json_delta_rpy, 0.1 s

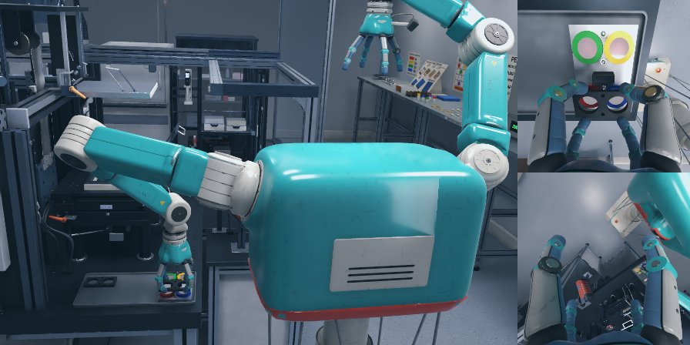R 330 -131 617, 0 0 -100, 0 100 0, 126, tips 0 -73 123, 72 0 123, 0 72 123, -72 0 123. L 286 369 45, 0 0 -100, 67 -75 1, 62, tips 0 37 123, 38 0 123, 0 -38 123, -38 0 123. Base. Camera -838 365 740, 93 -17 -32, -17 -99 4

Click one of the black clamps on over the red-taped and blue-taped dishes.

{"left": {"position": {"x": 0.5, "y": 0.1, "z": -2.2}, "grip": 0.37}}
